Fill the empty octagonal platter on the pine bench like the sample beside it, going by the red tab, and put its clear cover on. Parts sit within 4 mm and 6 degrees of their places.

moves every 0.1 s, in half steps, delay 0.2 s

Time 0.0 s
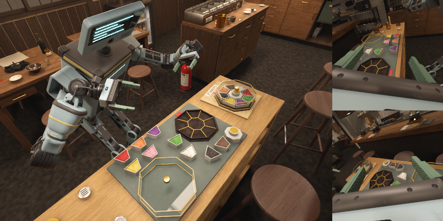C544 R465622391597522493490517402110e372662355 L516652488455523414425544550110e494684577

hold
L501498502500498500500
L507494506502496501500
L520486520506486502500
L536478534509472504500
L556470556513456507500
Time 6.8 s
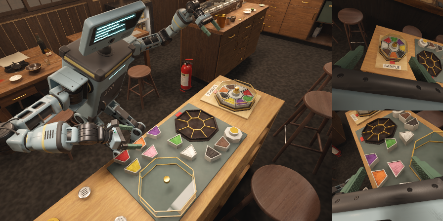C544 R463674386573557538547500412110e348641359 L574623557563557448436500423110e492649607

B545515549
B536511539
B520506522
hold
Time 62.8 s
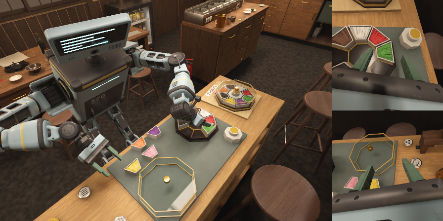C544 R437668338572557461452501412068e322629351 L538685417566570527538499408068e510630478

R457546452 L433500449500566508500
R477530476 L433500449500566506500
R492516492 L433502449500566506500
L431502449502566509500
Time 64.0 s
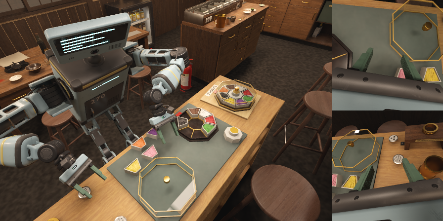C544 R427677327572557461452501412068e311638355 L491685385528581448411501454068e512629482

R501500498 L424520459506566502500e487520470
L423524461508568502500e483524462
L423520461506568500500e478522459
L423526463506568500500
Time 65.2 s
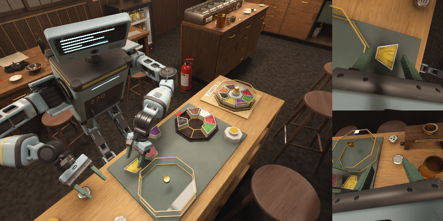C544 R427677326572557461452500412068e311638355 L451697365467587464427501569068e495645458

hold
hold
L502506501498502499500
L502514501
L500524500498500499500
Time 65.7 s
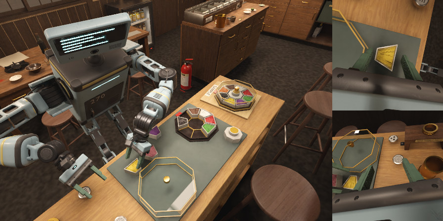C544 R427677326572557461452501412068e311638355 L450697365467587465428501570068e495645458

L501530498
L500536500
L500536500
L500532500
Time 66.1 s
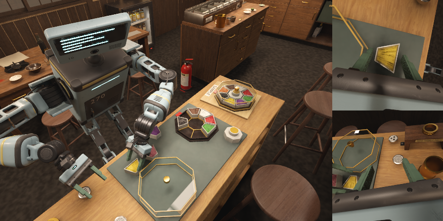C544 R427677326572557461452501412068e311638355 L450704365467587464428502570068e495649458

L500524500
L500516500
L500508500
L500504500
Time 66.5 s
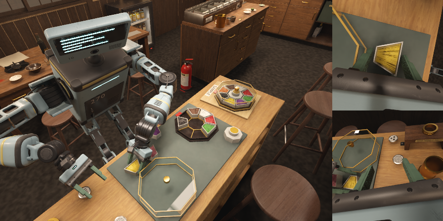C544 R427677326572557461452501412068e311638355 L450709365467587464428502570068e494652458

hold
L500500500500500500482
L500500500
hold
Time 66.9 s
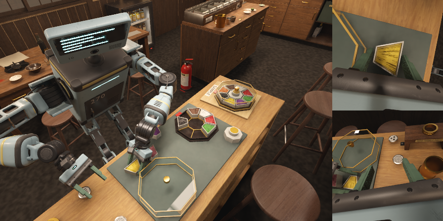C544 R427677326572557461452501412068e311638355 L450709365467587464428502570060e494652458

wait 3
L500494500500500500490
L500482500
L500458500
L500436500
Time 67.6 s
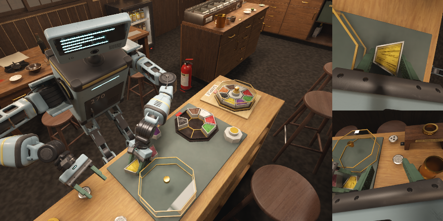C544 R427677326572557461452501412068e311638355 L450709365467587464428502570057e495651458

L501428502
L505436505500496500500
L521458516500486500500
L539478531500476500500e536470536
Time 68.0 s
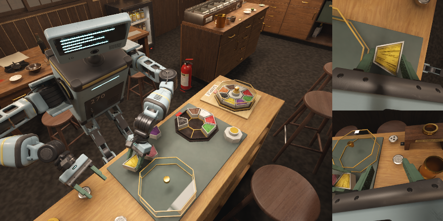C544 R427677326572557461452501412068e311638355 L451696365467587464428502569057e496644459

L562494549502462501500e551468559
L577498561502450501500
L586498568500444500500
L589500571499442502500
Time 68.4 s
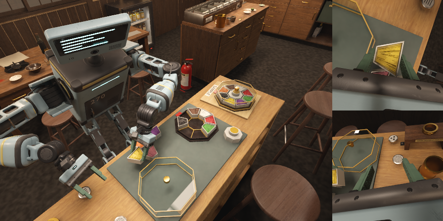C544 R427677326572557461452501412068e311638355 L461692373476587457414502552057e506637470

L590502573501442502500
L590502575502442501500
L590502575500442500500
L590508575500440500500e523488572
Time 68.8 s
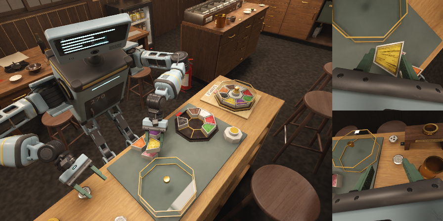C544 R427677326572557461452501412068e311638355 L480692388495587451401501511057e515633488

L590510575502440501500
L590512575502442501500
L589516577500442500500
L586516574500444500500e510504558
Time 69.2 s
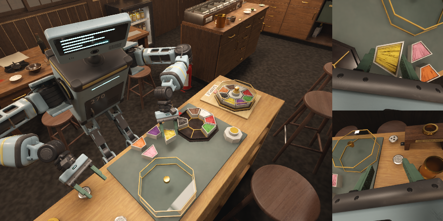C544 R427677326572557461452501412068e311638355 L500693404516587453405501468057e519632503

L574514565500452500500
L559510553500460500500
L536508534500474500500
L518504517500488500500
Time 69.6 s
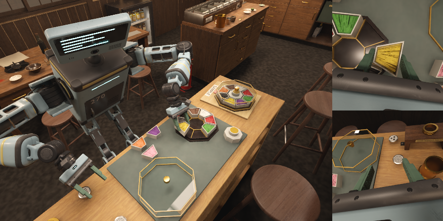C544 R427677326572557461452501412068e311638355 L517697419532587462424500435057e521634514

hold
hold
L500500500500500500500
hold
